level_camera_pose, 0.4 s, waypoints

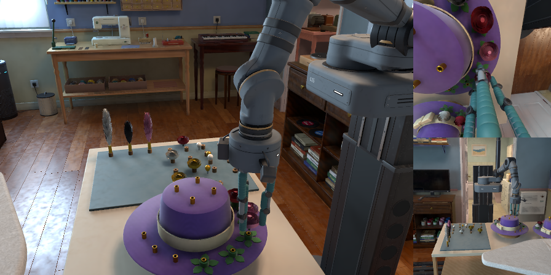R 94 460 606, 0 100 0, 62 0 78, 38. Camera 1336, 0 41 91, 100 0 0
R524615401500600500562500578038

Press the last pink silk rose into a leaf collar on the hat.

R523619401500600500562500578030
